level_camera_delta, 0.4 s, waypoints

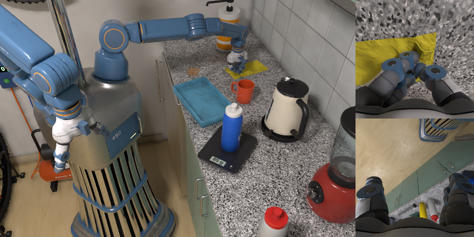R -262 563 536, 0 100 0, 56 0 83, 115, tips 0 -72 116, 15 70 117, -15 70 117. L 280 905 1397, 2 100 1, -94 2 -34, 0, tips 0 3 113, 19 -2 116, -19 -2 115. Camera 1826, -2 66 75, 100 3 0

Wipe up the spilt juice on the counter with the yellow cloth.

R500500500 L500501500500500500552t500538501i495464499m505468501
